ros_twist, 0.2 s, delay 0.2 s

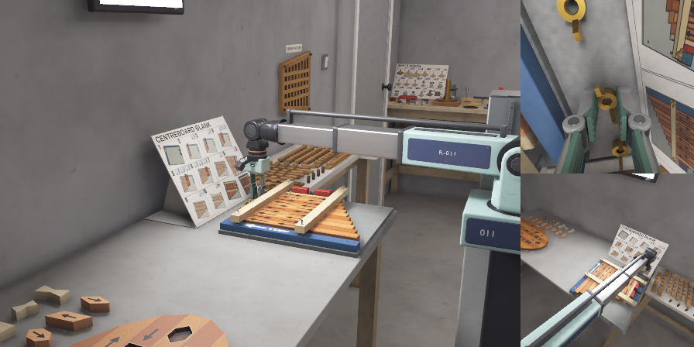R -113 -814 877, 0 0 -100, -20 -98 0, 17. Base. Camera 1554 -31 1440, -88 -41 -26, -42 91 0

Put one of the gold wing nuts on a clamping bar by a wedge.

twist: {linear: {x: -0.028, y: 0.044, z: 0.186}, angular: {x: 0.00, y: 0.00, z: 0.00}}
gripper: {position: 0.008}
cmd_vel: {linear: {x: 0.000, y: 0.000}, angular: {z: 0.00}}
